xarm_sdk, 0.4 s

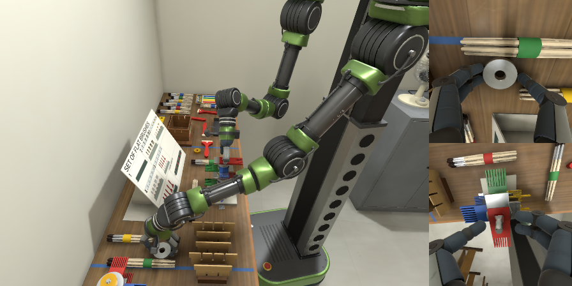R 422 38 199, -1 0 -100, -22 -98 0, 44, tips 0 -31 129, 12 30 131, -12 30 130. L 691 263 19, 0 0 -100, 96 -28 0, 59, tips 0 39 146, 12 -37 147, -12 -37 146. Base. Camera 642 749 808, -19 -79 -59, -98 21 4
right.set_servo_cartesian([422.5, 38.5, 199.4, 179.9, 0.3, -12.7])
right.set_gripper_position(297)
right.move_thumb(0.0, -31.2, 129.2)
right.move_index(11.5, 30.1, 130.5)
right.move_middle(-11.5, 29.9, 130.5)
left.set_servo_cartesian([691.0, 263.2, 18.7, -179.9, 0.0, 73.6])
left.set_gripper_position(397)
left.move_thumb(0.0, 38.7, 145.5)
left.move_index(11.5, -37.3, 146.7)
left.move_middle(-11.5, -37.2, 146.4)
base.move(0.0, 0.0, 0.0)

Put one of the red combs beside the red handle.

right.set_servo_cartesian([422.4, 38.6, 191.5, 179.9, 0.2, -12.6])
right.set_gripper_position(300)
right.move_thumb(0.0, -31.4, 129.3)
right.move_index(11.5, 30.2, 130.4)
right.move_middle(-11.5, 29.8, 130.2)
left.set_servo_cartesian([691.2, 263.3, 18.3, -179.8, 0.0, 73.6])
left.set_gripper_position(463)
left.move_thumb(0.0, 43.7, 145.5)
left.move_index(11.5, -42.3, 146.6)
left.move_middle(-11.5, -42.2, 146.4)
base.move(-0.1, 0.0, 0.0)
